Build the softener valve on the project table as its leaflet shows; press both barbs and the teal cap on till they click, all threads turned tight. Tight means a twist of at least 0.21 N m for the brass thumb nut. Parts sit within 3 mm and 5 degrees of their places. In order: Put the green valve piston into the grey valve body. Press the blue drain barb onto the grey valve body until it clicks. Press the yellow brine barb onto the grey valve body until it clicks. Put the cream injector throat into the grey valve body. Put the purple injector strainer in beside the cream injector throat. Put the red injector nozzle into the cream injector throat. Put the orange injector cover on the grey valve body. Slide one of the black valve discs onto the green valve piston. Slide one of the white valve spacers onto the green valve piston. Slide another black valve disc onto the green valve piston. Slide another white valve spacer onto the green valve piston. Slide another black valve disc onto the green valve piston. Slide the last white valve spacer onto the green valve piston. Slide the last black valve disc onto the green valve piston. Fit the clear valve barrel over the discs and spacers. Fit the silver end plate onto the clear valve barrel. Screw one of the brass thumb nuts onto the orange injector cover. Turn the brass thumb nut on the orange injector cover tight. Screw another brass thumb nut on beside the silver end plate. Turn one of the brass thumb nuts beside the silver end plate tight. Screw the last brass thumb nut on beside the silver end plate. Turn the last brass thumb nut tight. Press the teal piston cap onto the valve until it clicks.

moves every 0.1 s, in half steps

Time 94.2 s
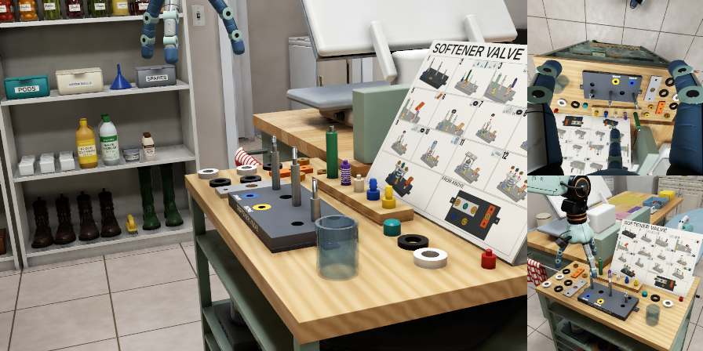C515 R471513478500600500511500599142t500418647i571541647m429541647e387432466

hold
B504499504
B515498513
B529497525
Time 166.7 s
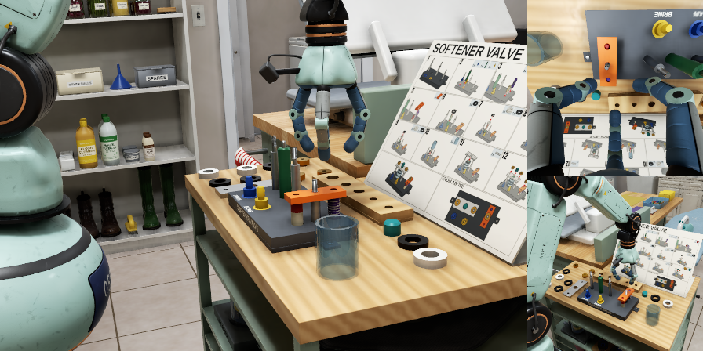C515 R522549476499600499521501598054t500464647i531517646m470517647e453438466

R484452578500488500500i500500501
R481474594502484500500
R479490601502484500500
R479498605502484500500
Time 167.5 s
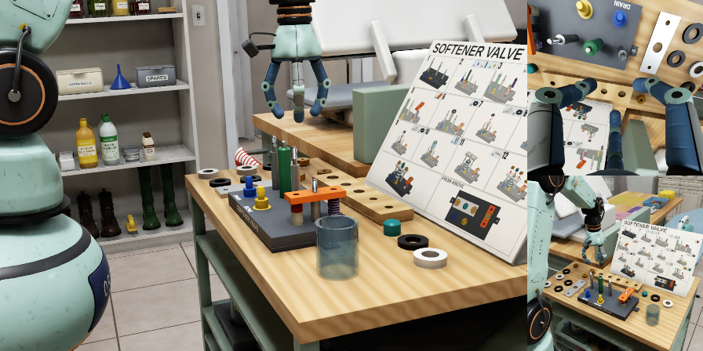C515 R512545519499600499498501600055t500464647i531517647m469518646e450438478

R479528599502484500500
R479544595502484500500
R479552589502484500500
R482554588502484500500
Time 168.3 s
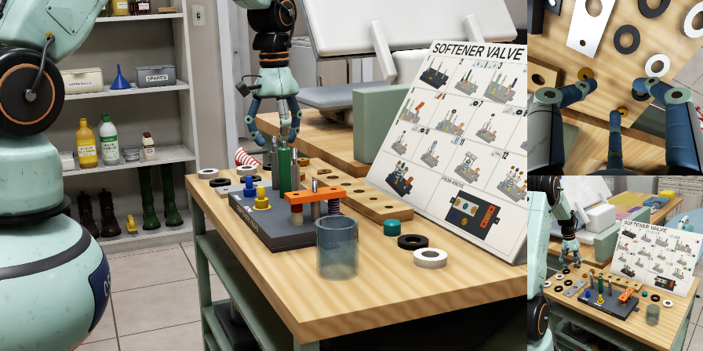C515 R504566560500600499474501597055t500464647i531517647m469518646e459454503

R484550578502490500500
R484544570502492500500
R489532552
R493522534
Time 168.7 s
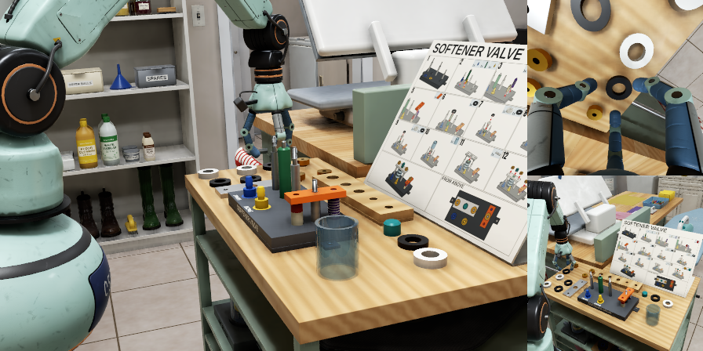C515 R501574572500600500469500595055t500464647i531517647m469518646e460463514

R496510516
hold
hold
hold
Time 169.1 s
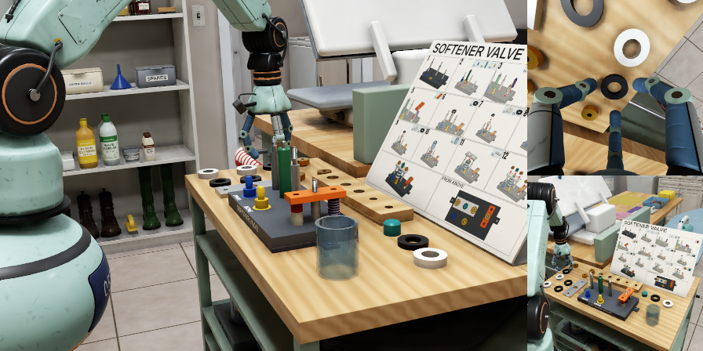C515 R500576575500600500469500595055t500464647i531517647m469518646e460465515

R502514500
R504526498
R504528498
R500522500
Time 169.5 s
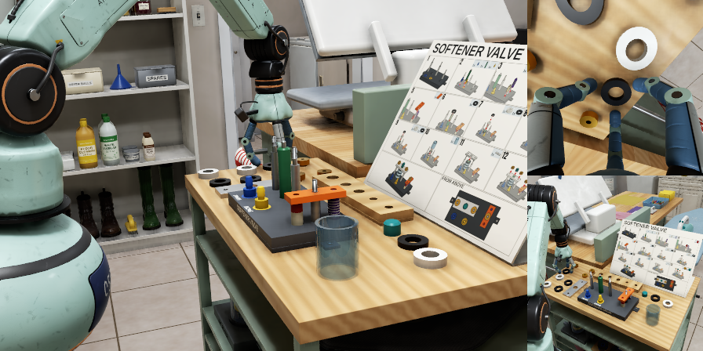C515 R501580574500600500469500595055t500464647i531517647m469518646e461467516

R498512500
hold
Ri501501500
hold
Rt500506500i495498500m505497500
Rt500512500i490495500m510494500
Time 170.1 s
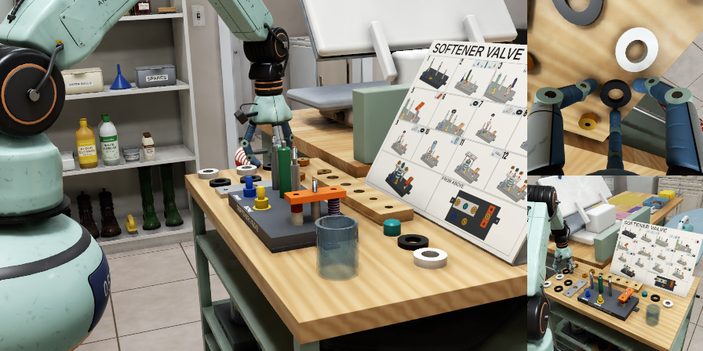C515 R501581574500600500469500595051t500467647i529517646m471517646e462467517

hold
Rt500504499i495497499m505497499
Rt500507497i491494496m509495496
Rt500511495i486492494m513492494
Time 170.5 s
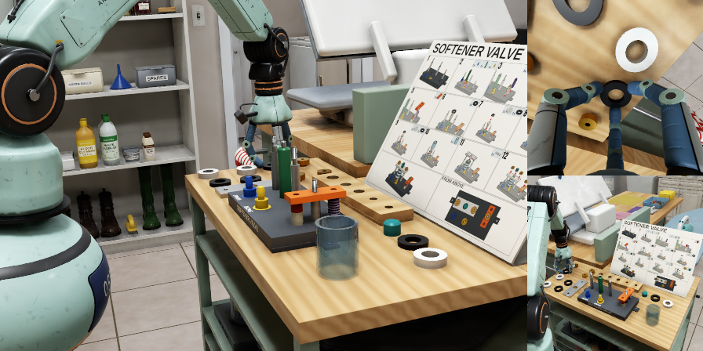C515 R501581574500600500469500595037t500473646i523513646m477513646e462467517

R500502500
R500490500i487493495
R502472498m512494495
R502448488500502500500i488493495
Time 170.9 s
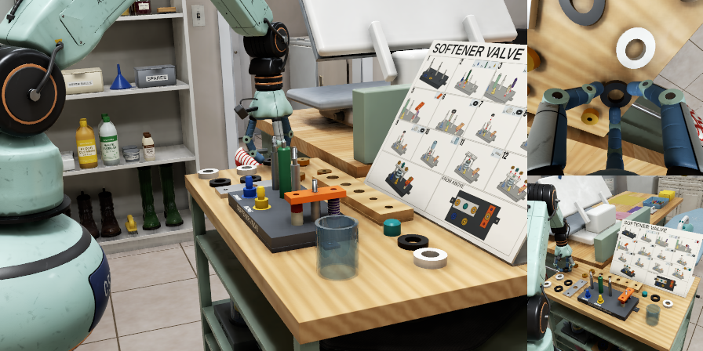C515 R501577574500600500470500595036t500474646i523513646m477513646e461466516

R501432472500504500500
R503428448500510500500
R506434428500516500500
R506440416500520500500
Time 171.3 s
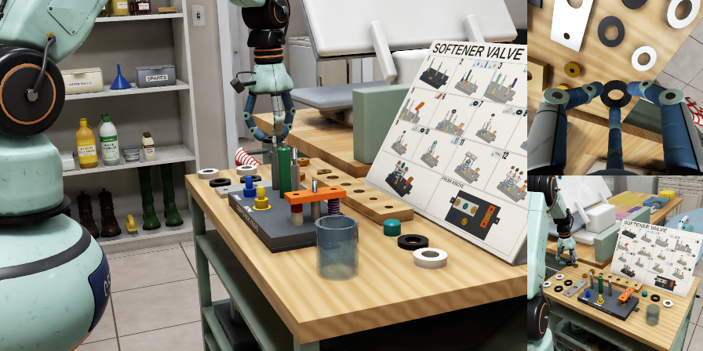C515 R502564564501600501477499597036t500474646i523513646m477513646e457454505

R507446410498520502500
R507448408498520502500
R507448408498520500500
R507448408498520500500
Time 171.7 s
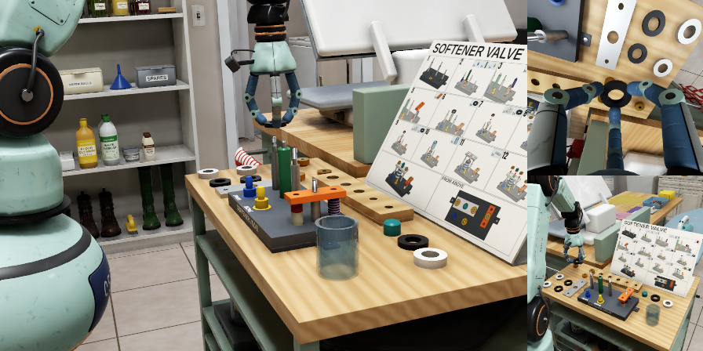C515 R503551541500600501493499600036t500474646i523513646m477513646e452443490

R507450410498520502500
R506456412498520502500
R506466414498518500500
R509480410500518500500
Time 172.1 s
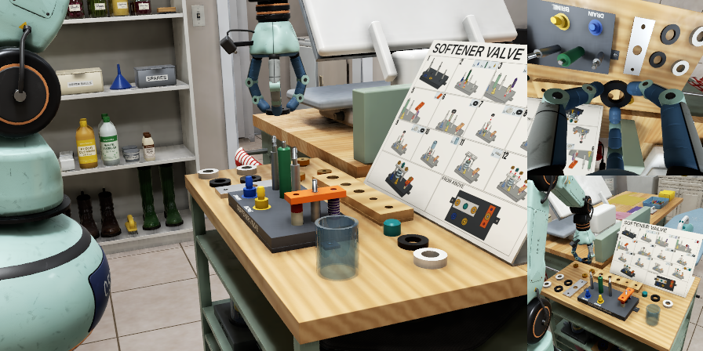C515 R505542522500600501508499600036t500474646i523513646m477513646e445437478

R509494406500518500500
R506500414498516500500
R506504428498514500500
R503522448498510500500
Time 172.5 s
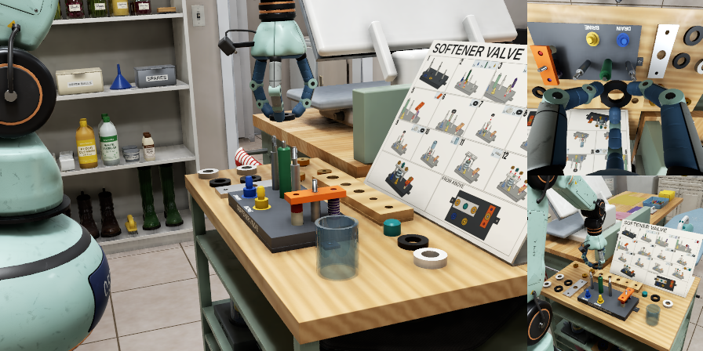C515 R506543504500600501520499598036t500474646i523513646m477513646e441434471

R503540468498506500500
R502544484
R500536496
R500524500
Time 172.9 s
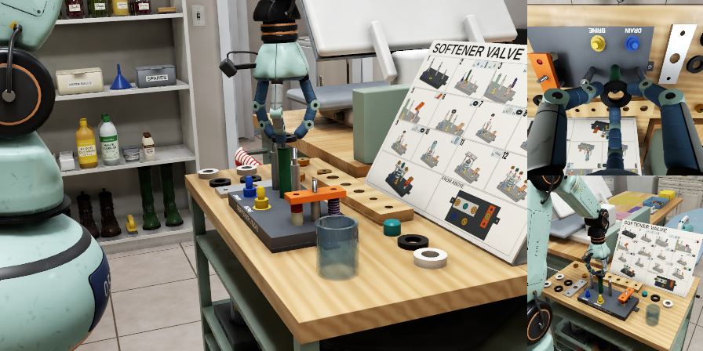C515 R506551501500600500521500598036t500474646i523513646m477513646e445435471

R500512500
hold
hold
hold
R498502498502500500500
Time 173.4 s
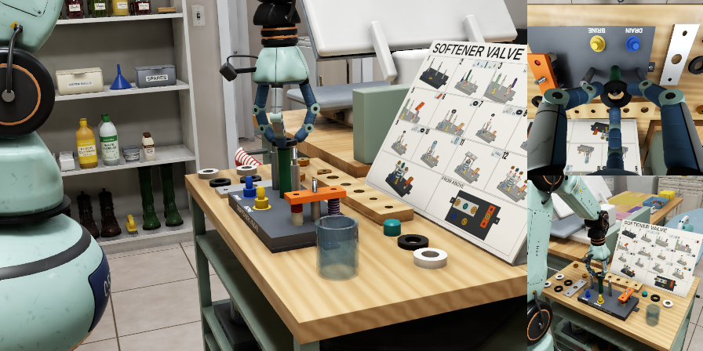C515 R506552501500600500521500598036t500474646i523513646m477513646e445435472

R498506496504500500500
R498512496
R498520498
R500530500
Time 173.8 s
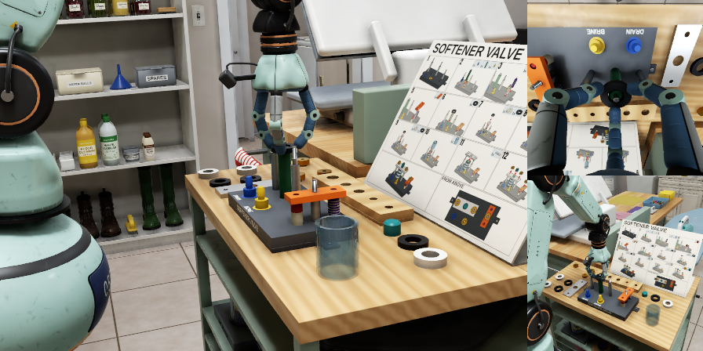C515 R506555501500600502521498598036t500474646i523513646m477513646e446436472

R500540502
R500552502
R500560500
R500560500
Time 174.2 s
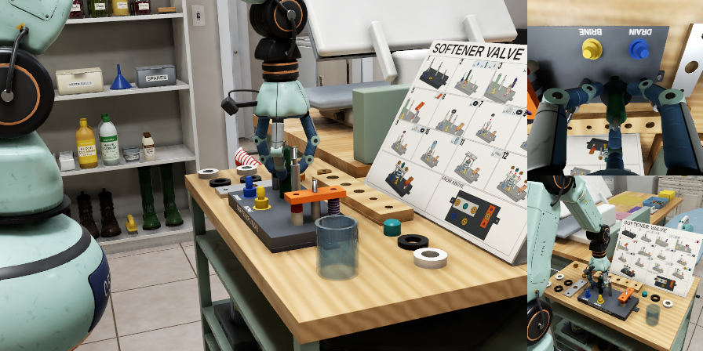C515 R506567501500600502521498598036t500474646i523513646m477513646e453439475

R500554500
R500540500
R500526500
R498512500
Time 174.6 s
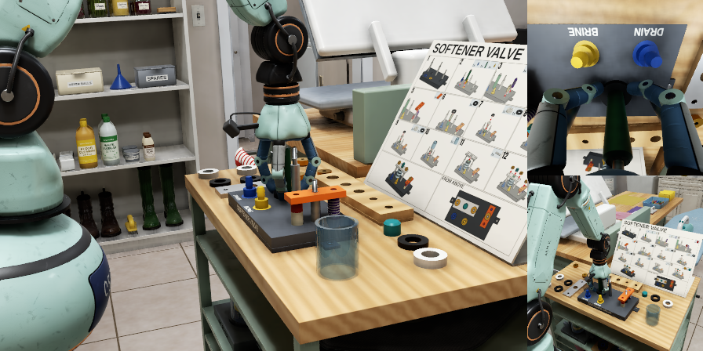C515 R506575501500600502521498598036t500474646i523513646m477513646e459443477

Rt500509497i488492495m513494495
hold
hold
R500500500500502502500t500505499i494496498m506497498
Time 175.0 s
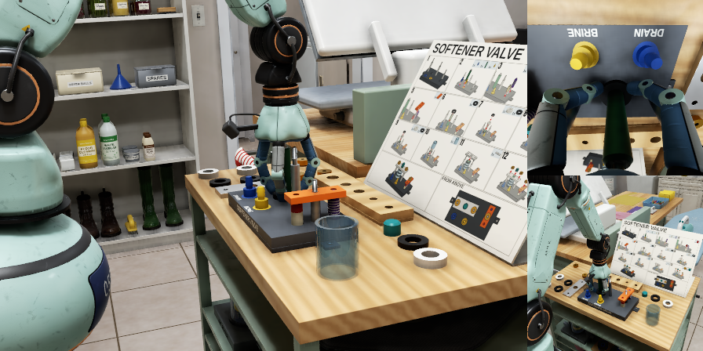C515 R506575501500600502521498598036t500474646i523513646m478513646e459443477

Rt500501500i499500500m499500500
R502500500500502500500t500498500i501502500m498501500
R502498500t500496500i503502500m496502500
R500486500t500492500i506503500m494503500
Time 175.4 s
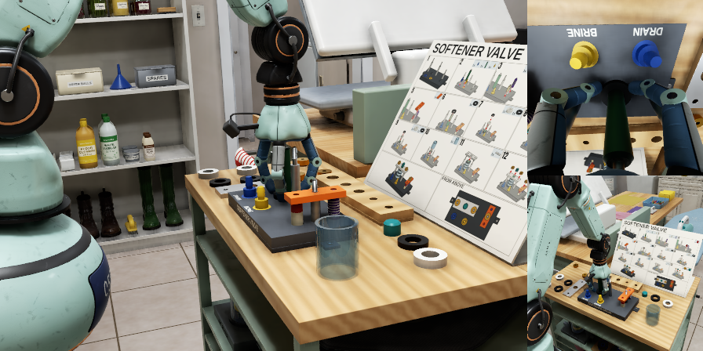C515 R506575501499600502523499597043t500471646i525515646m475515646e459443477

R500470500i506503500m494503500
R500448500
R500428500
R500410500
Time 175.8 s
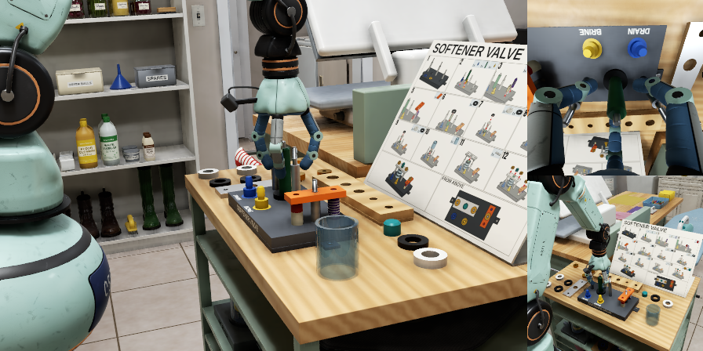C515 R506562501500600502523498597054t500465646i530518646m470517646e452439474

R500404502
R498412512500498500500
R493428526500494500500
R489456544500488502500
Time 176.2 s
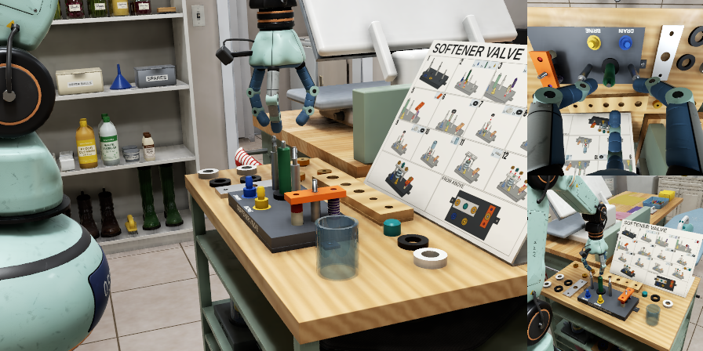C515 R505544505500600502519498598054t500465646i531518646m469517646e441434470

R482480562500484502500
R478496579500478500500
R475502591500472500500
R473518595500470500500
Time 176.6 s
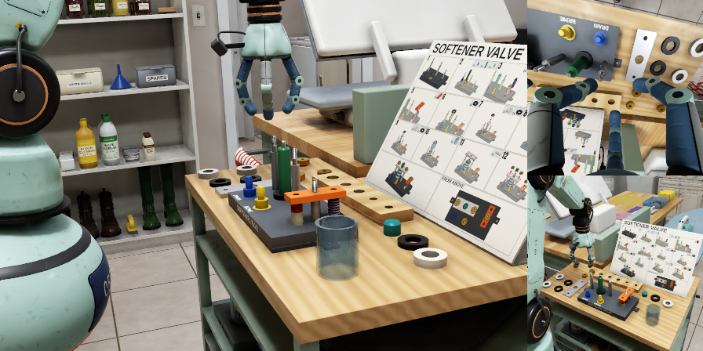C515 R500543523500600501501499600054t500465646i531518646m469517646e442435475

R473534593500470500500
R474550587500470500500
R476558581500470500500
R478562579502470500500
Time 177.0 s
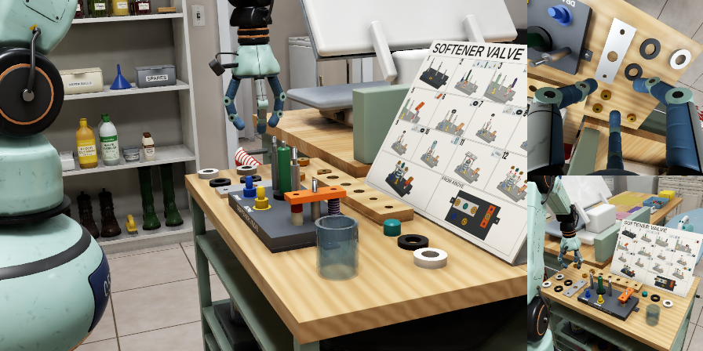C515 R494554541500600500479500598054t500465646i531518646m469517646e448440487

R478562579502470500500
R476564577500470500500
R478564575500472500500
R480556569502478498500
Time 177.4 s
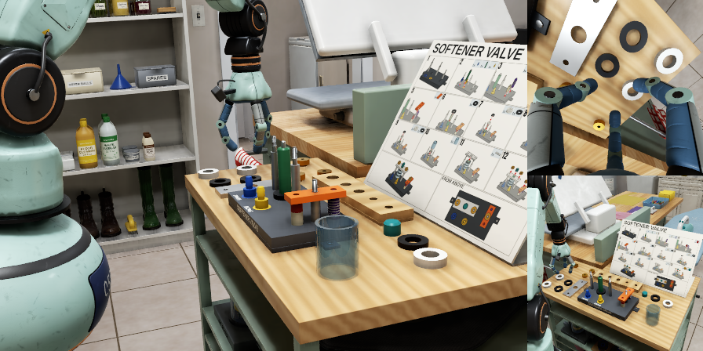C515 R489568558500600499458501591054t500465646i531518646m469517646e453449502

R482548560502484498500
R487534544502492500500
R491522528
R496512514
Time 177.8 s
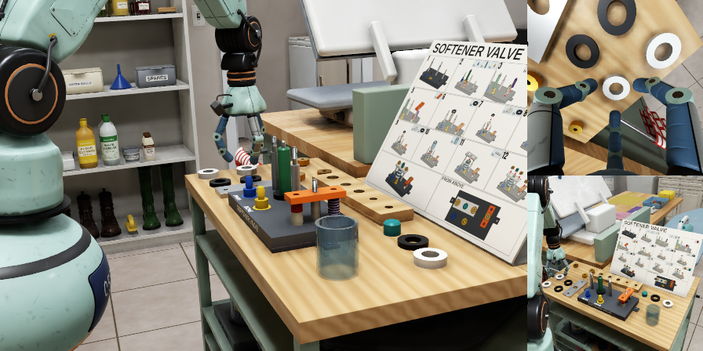C515 R487575567500600500453500588054t500465646i531518646m469517646e454456510

hold
hold
hold
R500512500
R500524500
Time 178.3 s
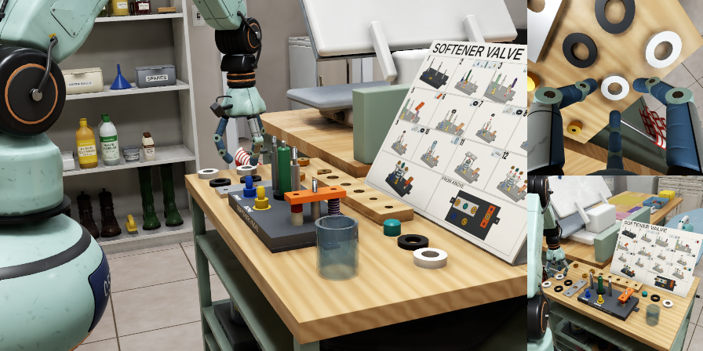C515 R487575567500600500454500589054t500465646i531518646m469517646e454456511

R502528500
R502522500
R500512498
hold
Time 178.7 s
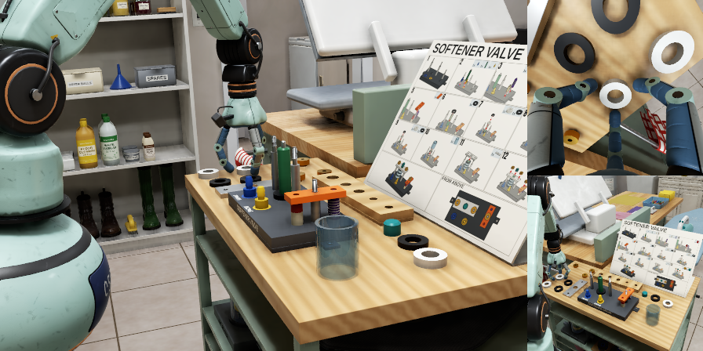C515 R487581567500600500454500589054t500465646i531518646m469517646e456459513

hold
hold
Rt500511500i490494500m509495500
hold
Rt500507500i491495500m509495500
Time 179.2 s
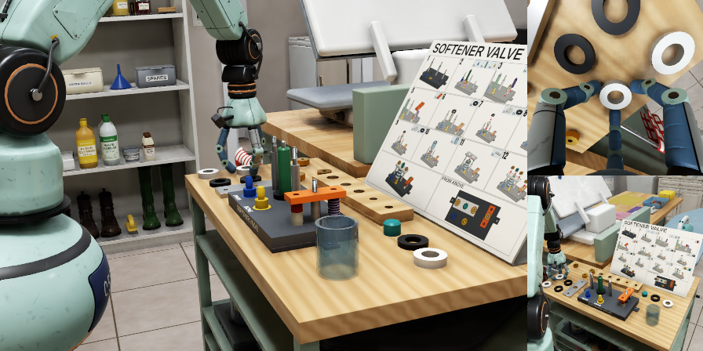C515 R487581567500600500454500589045t500470647i527515647m473515646e456459513

Rt500502499i496498499m504498499
Rt500506497i492495496m508496496
Rt500511495i487493493m513493494
R500492500t500510496i487493494
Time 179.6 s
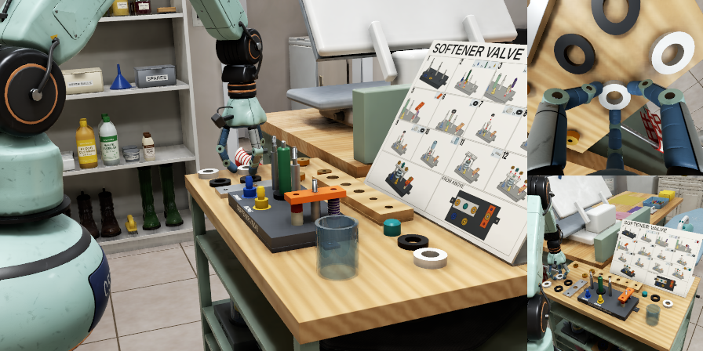C515 R487581567500600500454500589038t500473646i523513646m476514646e456459513

R500478498i488493495
R504460486500504500500
R509444470500508500500
R515434448500514500500
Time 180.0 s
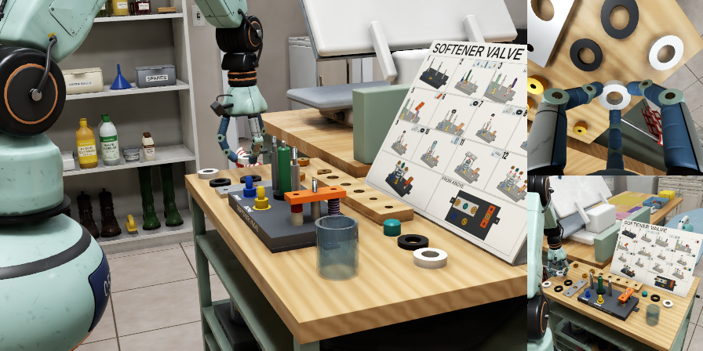C515 R488573564500600500456500590037t500474646i523513646m477514646e454454508

R520434429500524500500
R524436417500528500500
R524440417498528500500
R524440417498528502500
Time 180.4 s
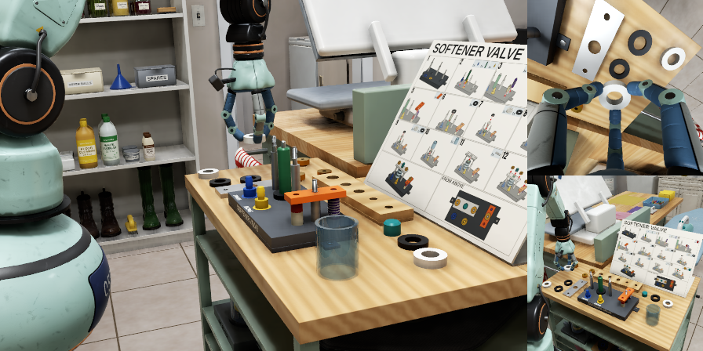C515 R493558547500600501474499597037t500474646i523513646m477514646e450443493

R526440415498528500500
R526444415498528500500
R524448419498528500500
R524462421498526500500m511492495
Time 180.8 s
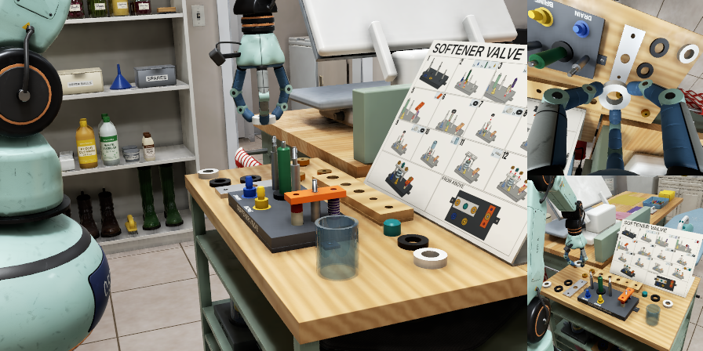C515 R497548531500600501493499600037t500474646i523513646m477514646e444436480

R524480417498524500500
R524494413500524500500
R526498413500524500500
R522506425498520500500
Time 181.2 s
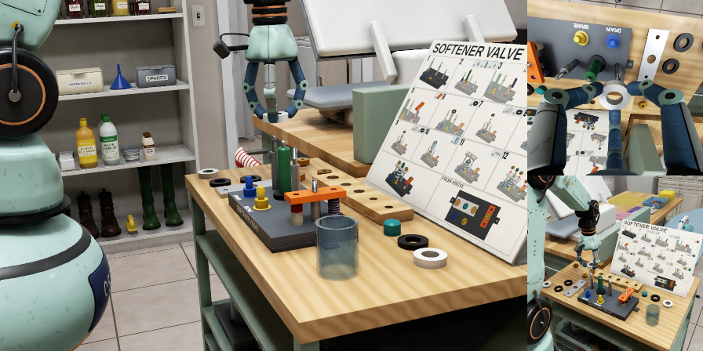C515 R503543510500600501514499599037t500474646i523513646m476513646e441434472

R516520444498514500500
R511532466498508500500
R506536486
R500530496
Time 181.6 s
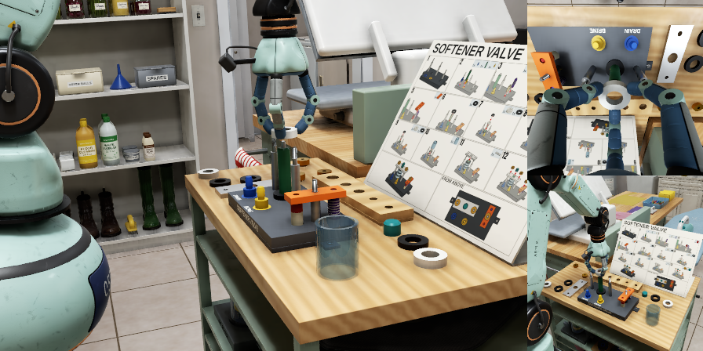C515 R506548501500600500521500598037t500474646i523513646m476513646e444435471

R500516498
R500506500
hold
hold
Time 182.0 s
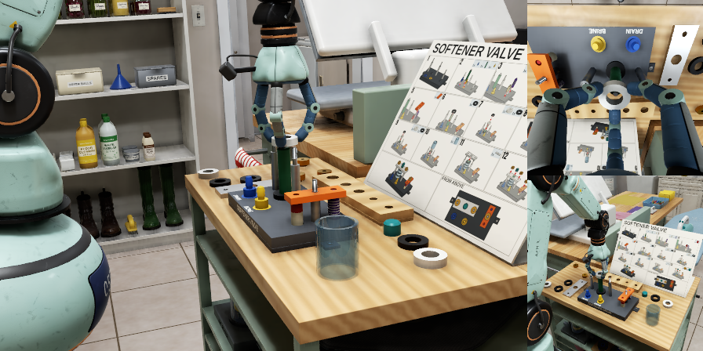C515 R506552501500600500521500598037t500474646i523513646m476513646e445435472

Ri489492495
hold
R500502500
R498504502
R496508502
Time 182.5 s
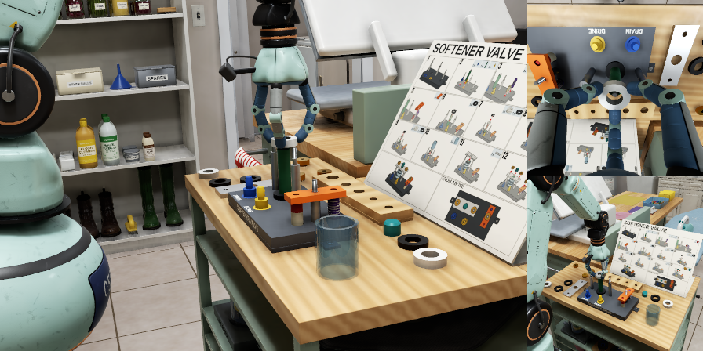C515 R506552501500600500521500598037t500474646i523513646m476513646e445435472

R498514502
R500522500
R500532500
R500542500
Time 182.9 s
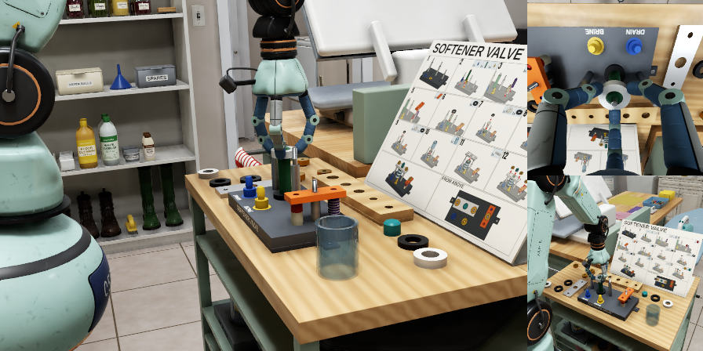C515 R506557502500600500521500598037t500474646i523513646m476513646e448437473

R500554500
R500558500
R500554500
R498544500
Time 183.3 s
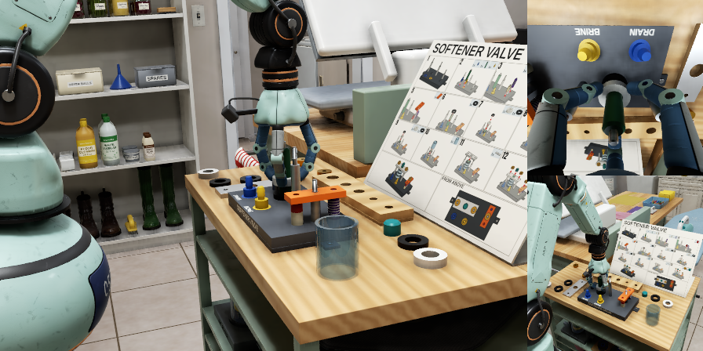C515 R506570502500600500521500598037t500474646i523513646m476513646e455441476

R500530500
R500516500
R500506500
hold
hold
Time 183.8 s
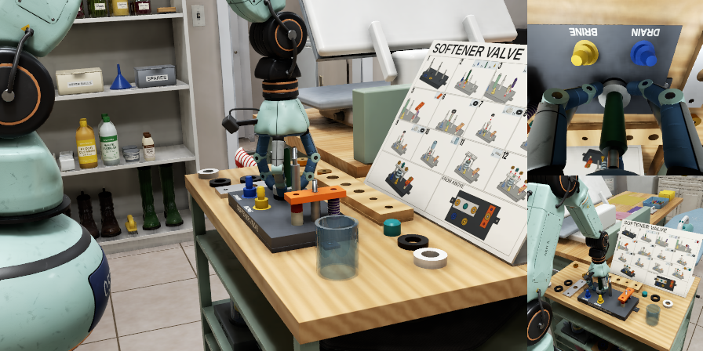C515 R506573502500600500521500598037t500474646i523513646m476513646e458443478

R500500500500502500500t500505499i495496498m506496498
Rt500501500i499500500m501500500
Rt500498500i502501500m498501500
R500498500t500496500i503502500m496502500
R500484500t500493500i506504500m494503500
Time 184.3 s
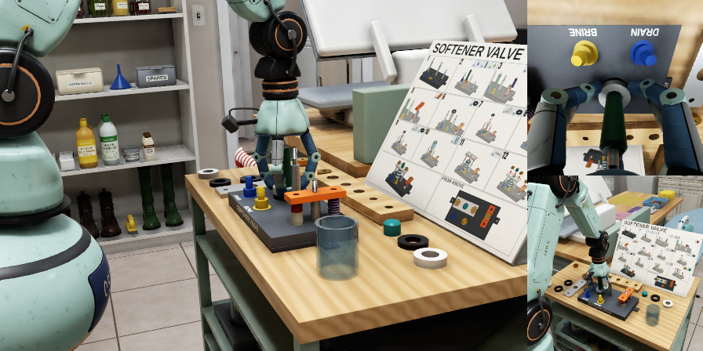C515 R506573502500600500522500598042t500471646i525514646m474514646e458442478

R500466500t500493500i506504500m494503500
R500442500m497502500
R500420500
R500404502500502500500
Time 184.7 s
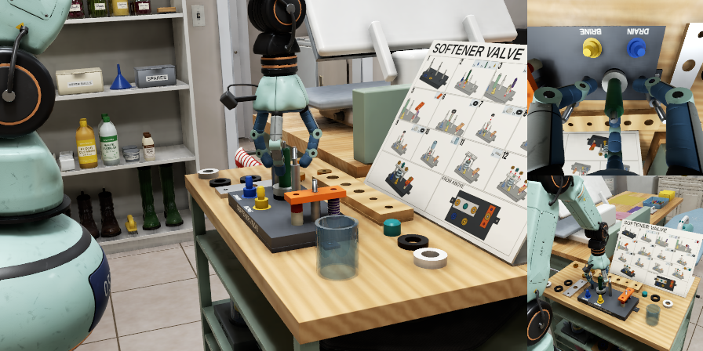C515 R506561502500600500522500598054t500465646i531518646m470517646e450438474

R498402508m500501501
R491422524500504500500
R487448544500510500500
R478476567500518502500
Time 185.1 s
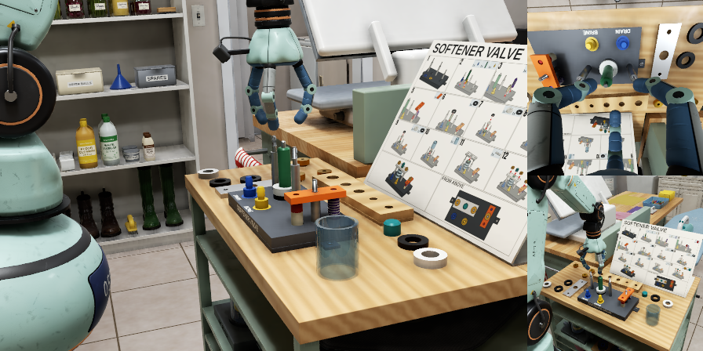C515 R504544507501600500526500597055t500464646i531518646m469518647e441434471

R472494585500522502500
R469512591500524500500
R472528587502524500500
R474552579502526500500
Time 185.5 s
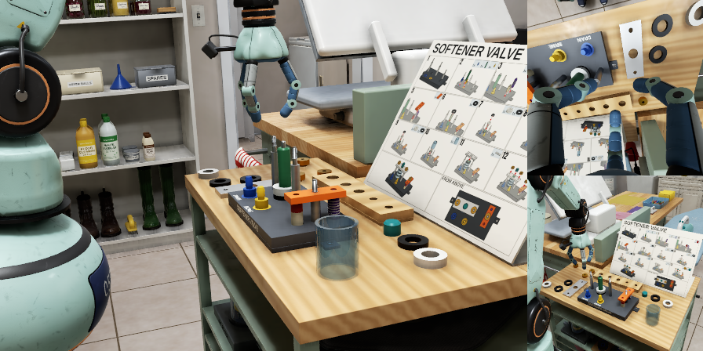C515 R498544523501600499540500592055t500464646i531518646m469518647e443436478

R476574573502528500500
R476588569502528500500
R476590565502528500500
R480582555502524500500
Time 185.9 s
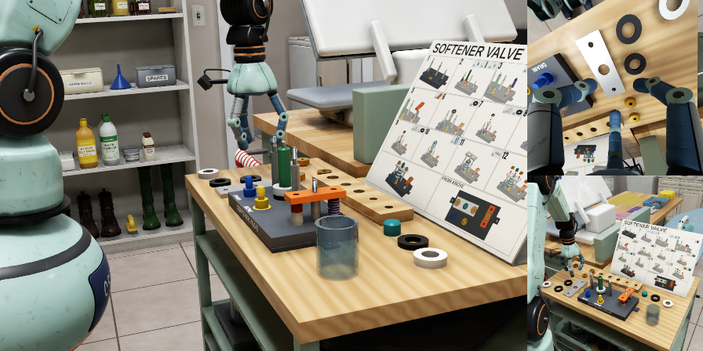C515 R493561539500600500558500581055t500464646i531518646m469518647e450443491

R483572548502518500500
R487552538502510500500
R491536526
R496518512
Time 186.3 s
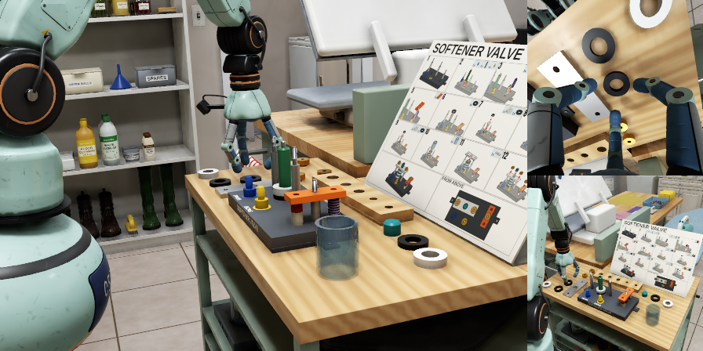C515 R489575549500600500567500574055t500464646i531518646m469518647e454450501

hold
R500498498500500500500
hold
R500500500
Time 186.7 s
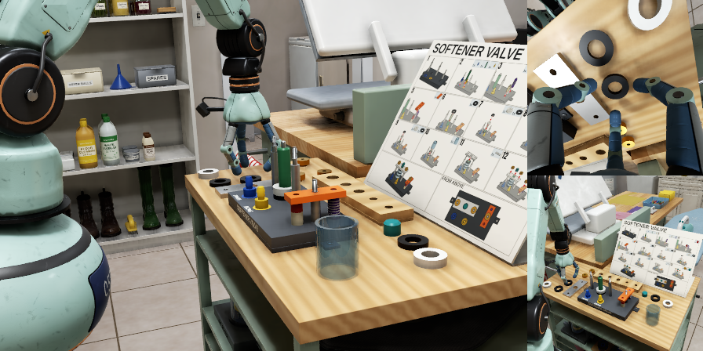C515 R489576549500600500567500574055t500464646i531518646m469518647e455450501

R500502500
R502514500
R502524500
R500526500
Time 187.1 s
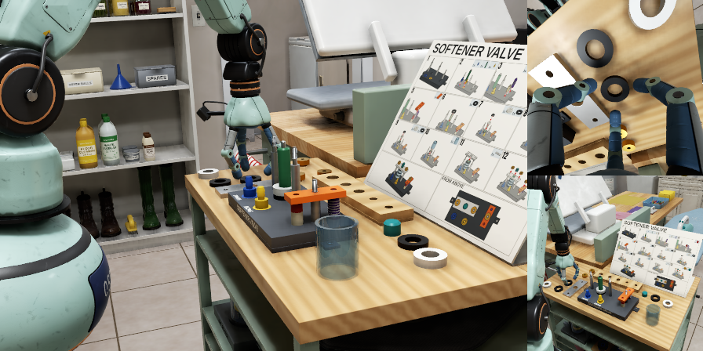C515 R489578549500600500567500574055t500464646i531518646m469518647e456452502

R500522498
R500514498
hold
Rm499500500
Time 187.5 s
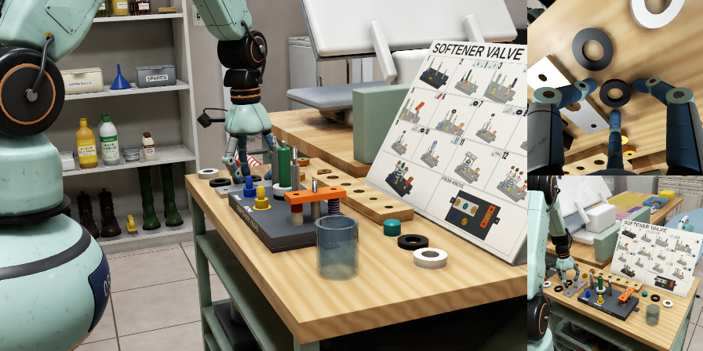C515 R489581549501600500567499574055t500464646i531518646m470518646e457453503

hold
Rt500505500i496498500m505497500
Rt500511501i491495501m510494501
hold
Rt500501500i498499500m502498500
